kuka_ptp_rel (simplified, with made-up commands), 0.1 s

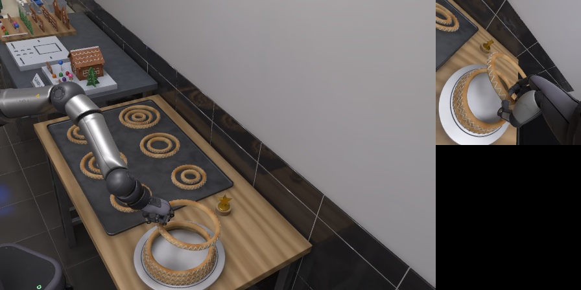R joints 150 63 -104 67 -91 56 93, 40 -735 154, 0 1 -100, 53 -85 -1, 3, tips 15 29 90, 15 52 92, 5 38 53, -8 36 47. Torso joints 773. Base. Camera -652 -1095 1022, 77 23 -60, 35 -93 9

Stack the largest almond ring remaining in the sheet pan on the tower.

PTP_REL {A1 -0.18, A2 1.19, A3 1.14, A4 0.69, A5 1.37, A6 -0.97, A7 -2.29}
GRIP(0.0)
